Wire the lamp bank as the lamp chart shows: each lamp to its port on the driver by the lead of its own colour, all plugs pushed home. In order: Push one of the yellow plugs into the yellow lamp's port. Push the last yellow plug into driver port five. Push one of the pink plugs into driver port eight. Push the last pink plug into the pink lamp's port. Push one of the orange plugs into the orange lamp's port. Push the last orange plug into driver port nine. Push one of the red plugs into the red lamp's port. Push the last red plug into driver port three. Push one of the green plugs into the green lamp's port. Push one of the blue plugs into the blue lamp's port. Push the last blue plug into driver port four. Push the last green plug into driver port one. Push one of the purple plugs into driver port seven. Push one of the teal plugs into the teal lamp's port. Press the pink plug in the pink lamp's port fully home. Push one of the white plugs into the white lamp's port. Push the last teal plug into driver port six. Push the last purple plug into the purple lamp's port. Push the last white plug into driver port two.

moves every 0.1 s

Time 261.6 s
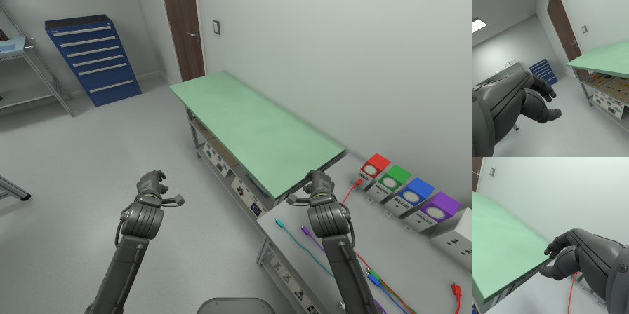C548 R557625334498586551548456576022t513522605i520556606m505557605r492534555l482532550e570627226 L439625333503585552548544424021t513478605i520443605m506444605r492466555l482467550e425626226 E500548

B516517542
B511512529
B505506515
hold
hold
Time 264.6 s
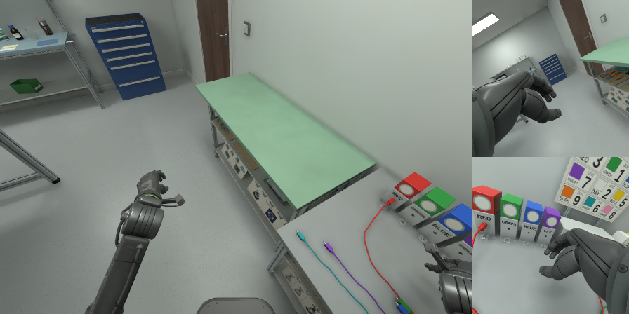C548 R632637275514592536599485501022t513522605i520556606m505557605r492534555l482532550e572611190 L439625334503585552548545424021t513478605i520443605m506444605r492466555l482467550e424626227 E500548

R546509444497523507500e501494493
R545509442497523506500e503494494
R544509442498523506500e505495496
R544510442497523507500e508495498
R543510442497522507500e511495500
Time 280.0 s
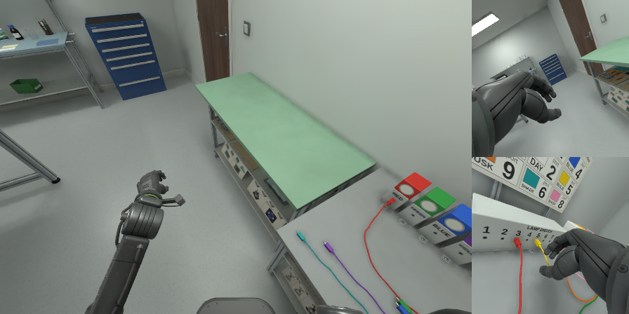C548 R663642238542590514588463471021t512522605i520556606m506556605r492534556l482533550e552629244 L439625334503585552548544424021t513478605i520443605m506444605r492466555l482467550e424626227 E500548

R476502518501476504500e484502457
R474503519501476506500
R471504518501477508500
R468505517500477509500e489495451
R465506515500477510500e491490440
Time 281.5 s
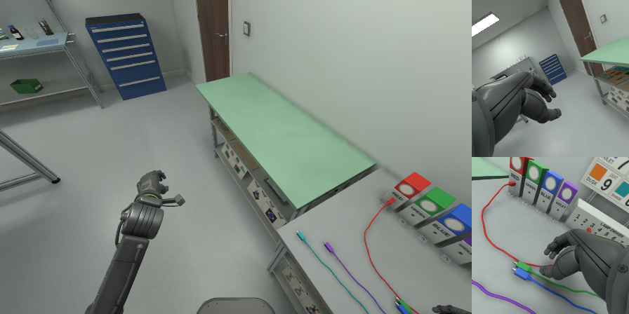C548 R622651251489597523588499547021t512522605i520556606m506556605r492534556l482533550e547611185 L439625334503585552548545424021t513478605i520443605m506444605r492466555l482467550e424626228 E500548

R496501500500498502500
R498501500
hold
hold
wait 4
R501500501
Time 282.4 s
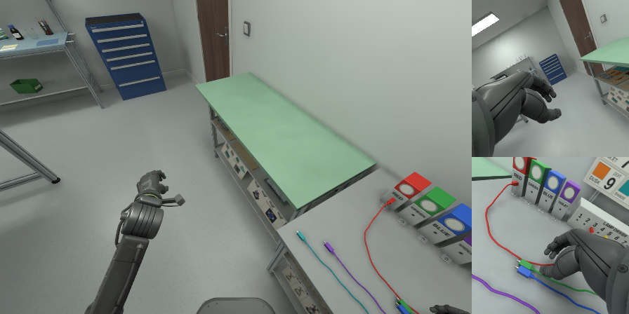C548 R621651251487596523588500548021t512522605i520556606m506556605r492534556l482533550e548609183 L439624334503585552548545424021t513478605i520443605m506444605r492466555l482467550e424626228 E500548

hold
hold
hold
hold
R506500488496498498500e510486486
R513501476493496495500e520472474
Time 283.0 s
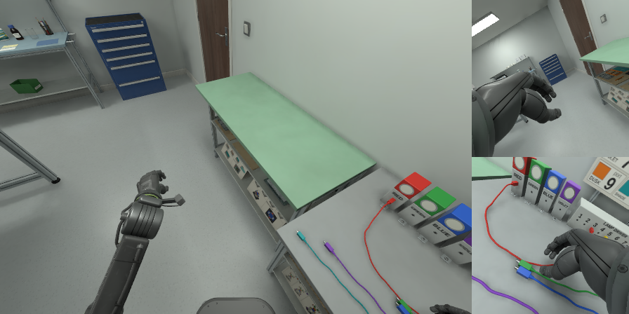C548 R622651251488597522587500549021t512522605i520556606m506556605r492534556l482533550e549608182 L439625334503585552548544424021t513478605i520443605m506444605r492466555l482467550e424626228 E500548

R522503460488493493500e524463468
R527506451486492491500
R525516455487492492500
R519527466490494494500
R511531481
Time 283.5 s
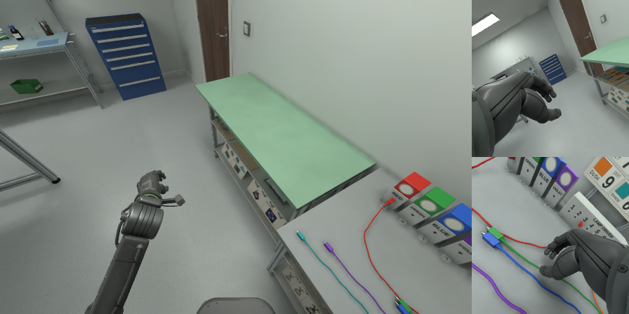C548 R631656234496600505582500557021t512522605i520556606m506556605r492534556l482533550e557597173 L439625334503585552548545424021t513478605i520443605m506444605r492466555l482467550e424626228 E500548

R505527491497499498500
R501517498
hold
hold
hold
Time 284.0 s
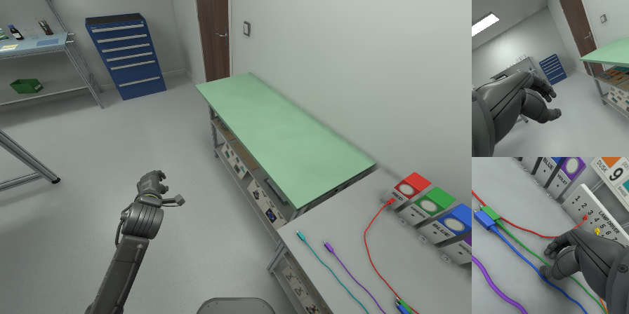C548 R633663231498600503581500558021t512523605i520556606m506556605r492534556l482533550e558599174 L439625334503585552548545424021t513478605i520443605m506444605r492466555l482467550e424626228 E500548

hold
Rt500505500i500494500m500496501
hold
Rt500506500i500493500m500495500
Rt500506500i500493500m500494500
Rt500505500i500493500
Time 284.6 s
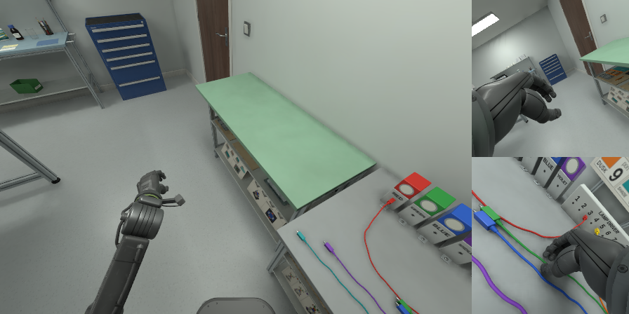C548 R633663232498600503581500558010t512527605i520549606m506551605r492534556l482533550e558599174 L439625334503585552548545424021t513478605i520443605m506444605r492466555l482467550e424626228 E500548

Rt500506500i500493499m500495500
Rt500506500m500494500
Rt500506500m500494500
Rt500507500i500495499m500494500
Rt500509499m500494500
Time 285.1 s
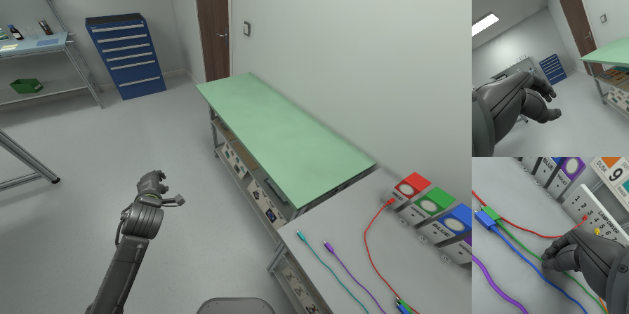C548 R633663232498600503582500558000t513533606i521543605m506543606r492534556l482533550e558599174 L439625334503585552548545424021t513478605i520443605m506444605r492466555l482467550e425626228 E500548

Ri499497499m500498499
Rt501517495i497494498m499492497r500500499l501500499
Rt502527489i496490495m498487493r500500497l501500498
Rt504533485i496489494m497484491
Rt504532485l501500498
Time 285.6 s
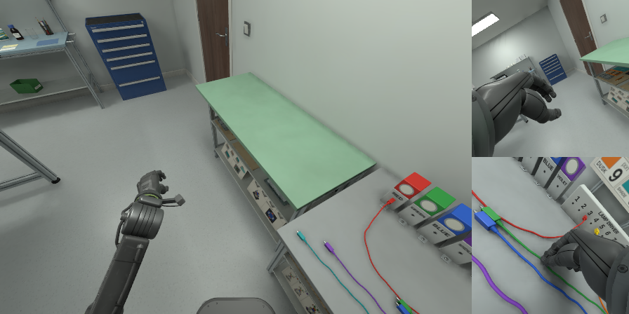C548 R633663232498600503581500558000t511537605i520537604m505541606r492534553l482533548e558599174 L439625334503585552548544424021t513478605i520443605m506444605r492466555l482467550e425626228 E500548

Ri495491495r500500498l500500498
Rr500500498
Rr500500498l500500498
Rr500500498
Ri495491496r500500498l500501498
R501502499r500500498
R505500493500500500500r500501498l500501498
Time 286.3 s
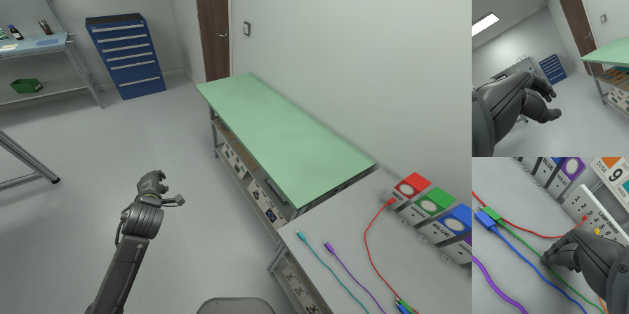C548 R633663232498600503581500558000t512537605i521537604m506541606r492533549l482534544e558599174 L439625334503585552548544424021t513478605i520443605m506444605r492466555l482467550e425627228 E500548

R511498485
R517498478l500501499
R521498473r500501499
R523498472
R522499471t503525487e513490496
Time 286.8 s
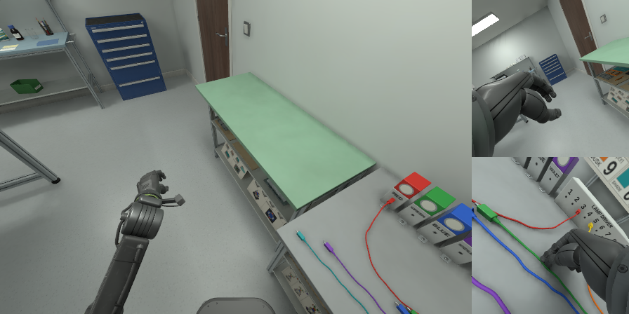C548 R639662223498600503581500558000t513541604i521538604m505538605r492535548l482535543e562593171 L439624334503585552548545424021t513478605i520443605m506444605r492466555l482467550e424627228 E500548

R521499474r499501499e507499501
R518499477e502506504
R512499485t501515493i496495498m499495496r500500501l500500501
R505498493t500496499i499507501m500508500r500499505l501498504
R498492504t500484500i499516501m501517500l500499504e494506503
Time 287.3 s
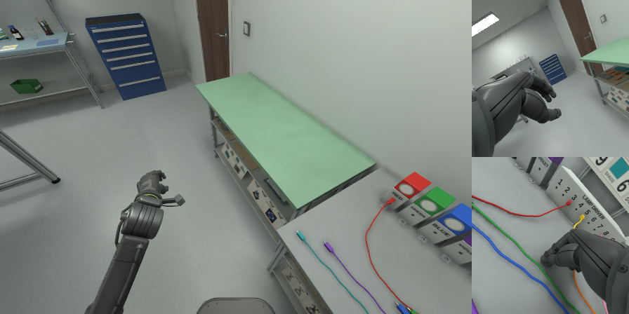C548 R646662215498600503581500558000t513542604i520540605m505540605r492535549l482534544e565593172 L439624334503585552548545424021t513478605i520443605m506444605r492466555l482467550e424627228 E500548

R492484513t500481501i501514501m501516501l500498505e488509504
R488477520t499481502i501510500m500514502r500500502e487508503
R487474523t499490501i500507500r500500502l501499502e489504501
R489477520l501500502e493501499
R492483515r500500502
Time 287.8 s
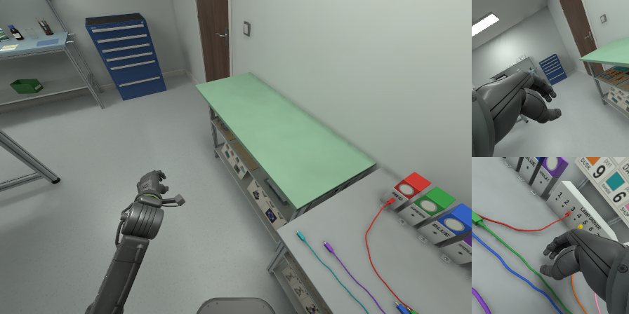C548 R642654222499600502582500558020t512523605i520555606m505557606r491534553l482532549e560595172 L439625334503585552548545424021t513478605i520443605m506444605r492466555l482467550e424626228 E500548

R494489510
R496494506
R498497503r500499501
hold
hold
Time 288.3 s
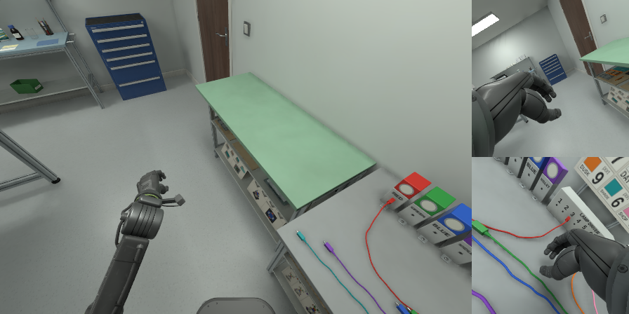C548 R641651224498600502582500558022t512522605i520556606m505557606r492533556l482533550e560595172 L439624334503585552548545424021t513478605i520443605m506444605r492466555l482467550e424626228 E500548

hold
R493500509t500502500i500498500m501498500
R486501519500501500500
R476503531500503501500
R470504540500504501500
R467505546501504500500e487519514
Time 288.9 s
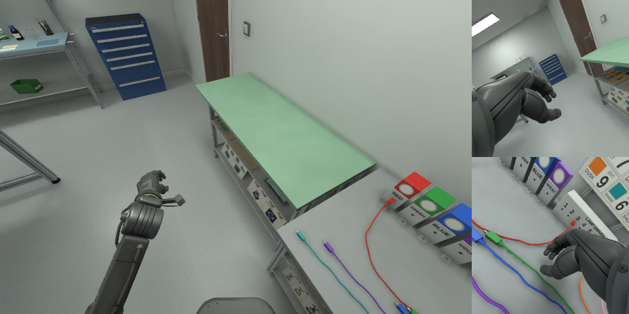C548 R634652233498600502583501556018t512524605i520554606m506555606r492533556l482533550e556600175 L439624334503585552548545424021t513478605i520443605m506444605r492466555l482467550e424626228 E500548

R467509545501504500500e493512510
R475519534e497509508
R485528520e501507506
R493529509e504504503
R497524503e506500500
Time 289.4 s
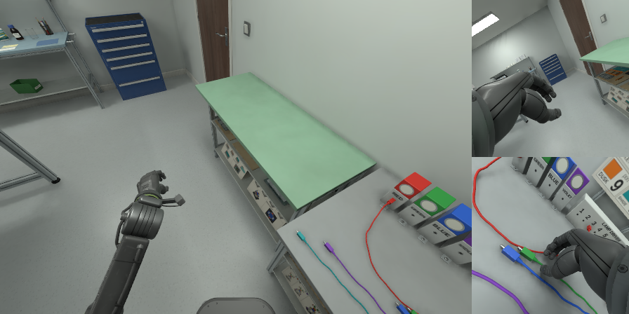C548 R625660245498600503585500553018t512524605i520554606m506555606r492533556l482533550e555604179 L439625334503585552548544424021t513478605i520443605m506444605r492466555l482467550e424626228 E500548

R499514500e505498499
Re502499499
hold
Rm499500500
Rt500503500i500495500m499497500
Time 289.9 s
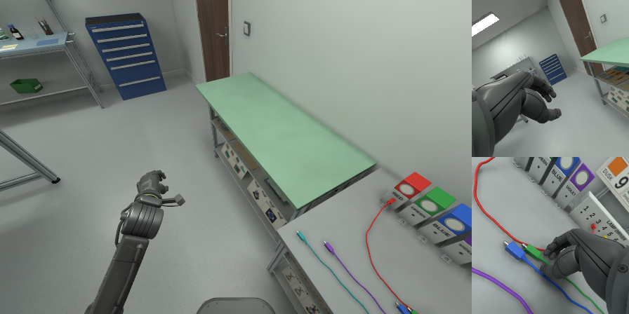C548 R625663245498600504585500553017t512524605i520554606m505554605r492533556l482533550e556604178 L439625334503585552548544424021t513478605i520443605m506444605r492466555l482467550e424626228 E500548

Rt500505500i500493500m500495500
Ri500493499m500495500
Rt500505500i499492499m500495500
Rt500505500i499492499m500495500
Rt500505500m500495500
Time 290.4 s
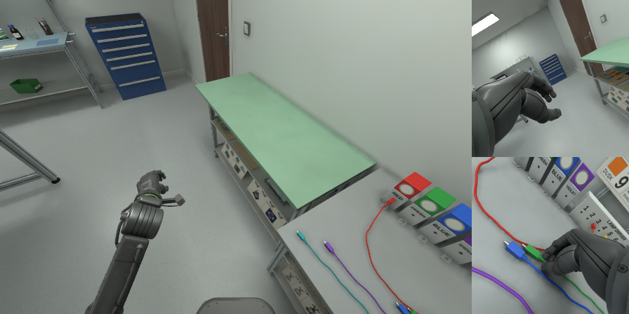C548 R625663245498600503585500553003t512530605i520544606m505547605r492533556l482533550e556604178 L439624334503585552548545424021t513478605i520443605m506444605r492466555l482467550e425626228 E500548

R500502500t500506500m500495500
Rt500507500i500500499m500495500
Rt500509499m500494500
Rt500510498m500494499
Rt501512496i499496499m500496497l500500499
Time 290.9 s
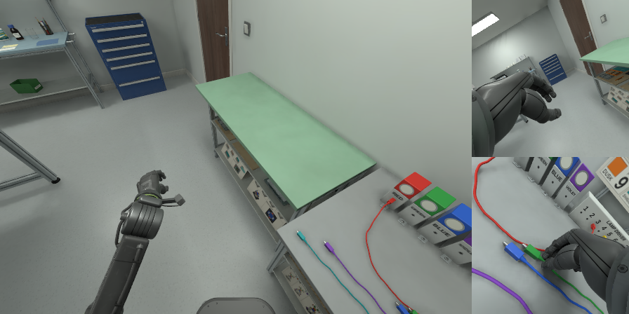C548 R625663245498600503585500553000t512531606i520545605m506543606r492533556l482533550e556604178 L439624334503585552548545424021t513478605i520443605m506444605r492466555l482467550e424627228 E500548

Rt501514495i499494499m499496497r500501498l500500498
hold
Rr500500498
Rr500500498l500501499
Rl500501499
hold
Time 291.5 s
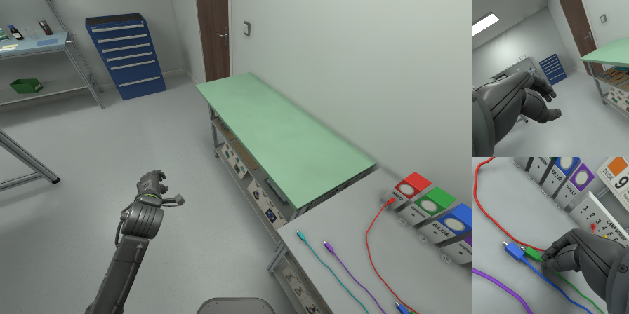C548 R625663245498600503585500553000t512532606i520543605m505544606r492534552l482534548e556604179 L439624334503585552548545424021t513478605i520443605m506444605r492466555l482467550e424626228 E500548

hold
R504501495
R508500490
R513500484500500500500
R515500481t501515495m500494497l501500499
R517500480t501517495i498496498r500500499
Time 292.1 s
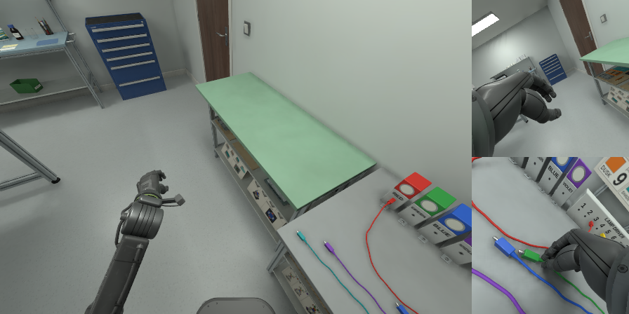C548 R628663241498600504585500553000t512532606i520542605m505544606r492534552l482534547e558601176 L439624334503585552548544424021t513478605i520443605m506444605r492466555l482467550e424626228 E500548

R517500480t501518494i498495498m500493497
R515500482t501519494r500501498l500500498
R513500484t501517494r500500498
R509500489t501510496i499499499m499498498r500500499l500500499
R505498494t500499498i500507500m499506499r500500502l500500501
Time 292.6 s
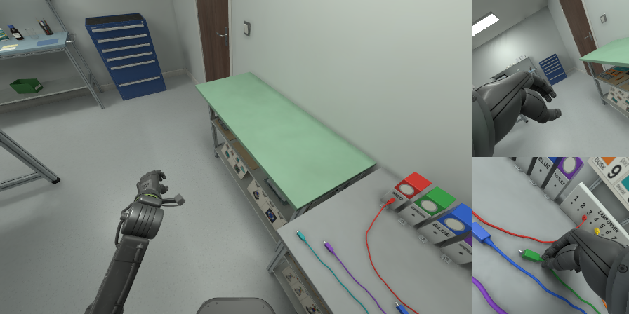C548 R634663234498600504585500553000t513533606i520543606m506544606r492534550l482534545e562596173 L439624334503585552548545424021t513478605i520443605m506444605r492466555l482467550e424626228 E500548

R503488496t500491499i501513501m499512500r500500502
R502476496500501500500t500489499i501513500m500512500l501498503
R502471496t500490500i500508500r500500502
R501473496t500495500i499502499m500503500e499489494
R501480497r500500502l500500501e497496497
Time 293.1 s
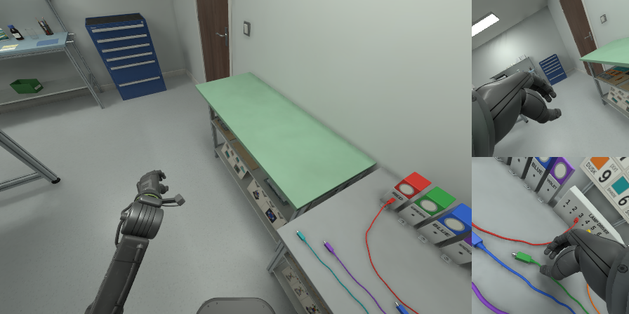C548 R635655233498600504585500553021t512523604i520557605m505556605r492534553l483532548e563592171 L439624334503585552548545424021t513478605i520443605m506444605r492466555l482467550e424626228 E500548

R501487498r500500502e495501500
Re496504502
R500497500t500501500l500501501
hold
hold
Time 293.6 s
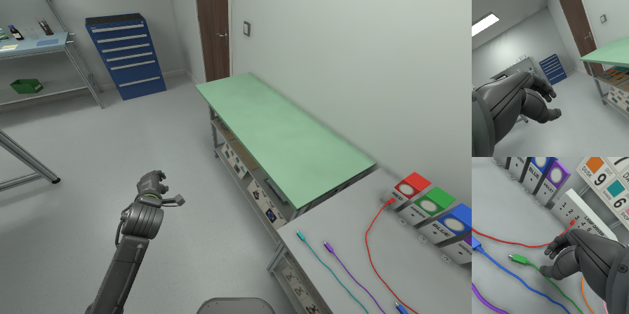C548 R636652232498600504585500552021t513522605i520556605m505556605r492534555l482533550e561593171 L439625334503585552548545424021t513478605i520443605m506444605r492466555l482467550e424626228 E500548

R497503503502497501500e499502501
R494507506504493503500e500504502
R491511510507488506500e505500501
R489514512509485508500e509500502
R488516513510484509500e510503504
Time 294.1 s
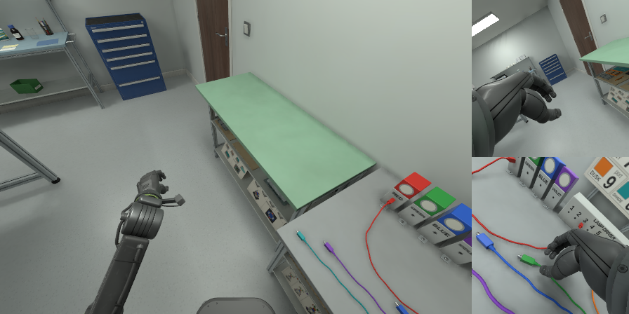C548 R633655235492599509579501562021t513523605i520556605m505556605r492534555l482533550e562594171 L439625334503585552548545424021t513478605i520443605m506444605r492466555l482467550e424626228 E500548

R489518512510485508500e510506506
R492519509508489506500
R495519506
R498514503
R499507501501499501500
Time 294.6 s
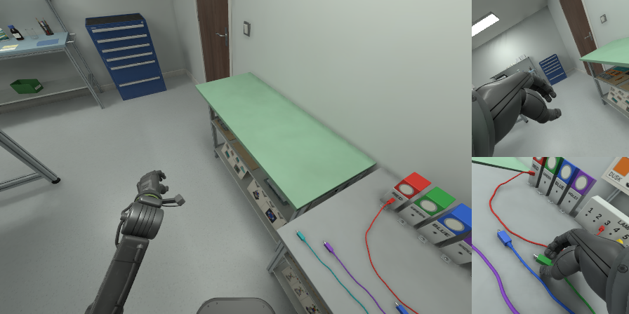C548 R630662239482597517569500572021t513523605i520556605m505556605r492534555l482533550e565596174 L439625334503585552548545424021t513478605i520443605m506444605r492466555l482467550e424626228 E500548

hold
R499501500
hold
Rt500503500i500498500m500497500
Rt500505500i500496500m500495500
Rt500505500
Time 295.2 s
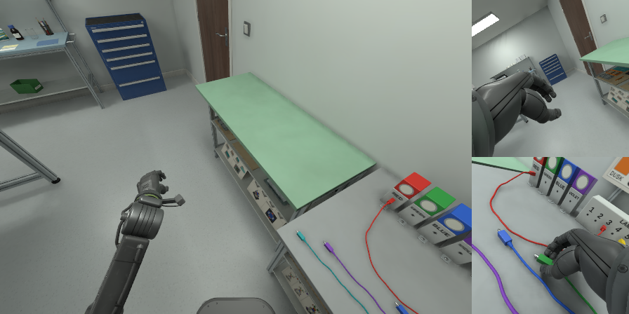C548 R630663239481597518569500573016t513525605i520554605m505554605r492534555l482533550e565597174 L439625334503585552548545424021t513478605i520443605m506444605r492466555l482467550e424626228 E500548

Rt500505500i500496500m500496500
Rt500505500i500496500m500496500
Rt500500499i500496500m500496500
Rt500506498i500498499m500499499
Rt501516494i499494497m500495497r500500498l500500498
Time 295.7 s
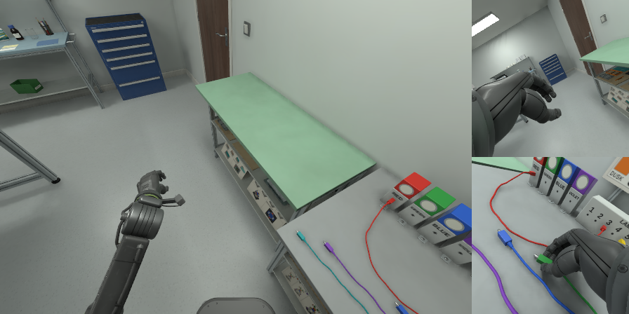C548 R630663239481597518569500573010t513527605i520550605m505550605r492534555l482533550e565597174 L439625334503585552548545424021t513478605i520443605m506444605r492466555l482467550e424626228 E500548

Rt503525490i498491496m499492496
Rt503525489i498489496m499490495r500500498l501500498
Rt503520492i499491497m499491496r500500498l501501498
Rt502517493i499491497m500492497r500500498
Rt502515494i499492497m500493497r500500498l500500498
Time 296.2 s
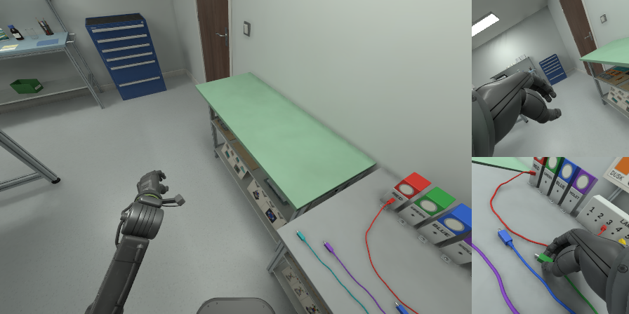C548 R630663239481597518569500573008t513530604i520551605m505551604r492534552l483534547e565597174 L439625334503585552548545424021t513478605i520443605m506444605r492466555l482467550e424626228 E500548

Rr500500498l500500498
Rr500500498
hold
Rr500500498l500501498
R499494500
R499482500
